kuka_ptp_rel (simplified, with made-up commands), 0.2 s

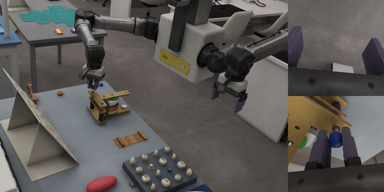R joints 94 38 -99 108 -88 83 -142, 492 -142 148, 0 1 -100, 54 -84 -1, 21. L joints 13 132 -13 117 128 -76 12, 333 474 346, 0 0 -100, 0 -100 0, 94. Torso joints 339. Base. Camera 1303 960 948, -62 -58 -52, -73 67 13

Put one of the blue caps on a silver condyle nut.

R: PTP_REL {A1 -0.72, A2 -0.21, A3 -0.43, A4 -0.08, A5 -1.05, A6 -0.61, A7 0.43}
R: GRIP(0.0)
